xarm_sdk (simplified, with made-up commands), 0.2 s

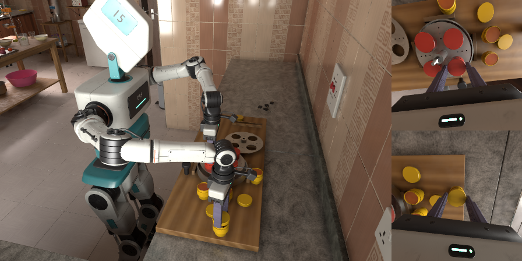R 564 -349 103, 0 0 -100, -15 -99 0, 57. L 473 -63 131, 0 0 -100, 3 -100 0, 57. Base. Camera 652 -1007 832, -22 83 -51, 97 24 -1
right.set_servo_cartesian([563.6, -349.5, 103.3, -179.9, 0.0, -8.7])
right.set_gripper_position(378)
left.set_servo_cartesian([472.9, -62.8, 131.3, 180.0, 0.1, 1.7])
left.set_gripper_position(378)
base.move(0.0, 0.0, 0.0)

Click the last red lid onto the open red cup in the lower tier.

right.set_servo_cartesian([563.7, -349.6, 103.6, -179.9, 0.0, -8.7])
right.set_gripper_position(313)
left.set_servo_cartesian([472.2, -63.3, 121.6, 180.0, -0.4, 1.7])
left.set_gripper_position(312)
base.move(-0.1, 0.0, 0.0)
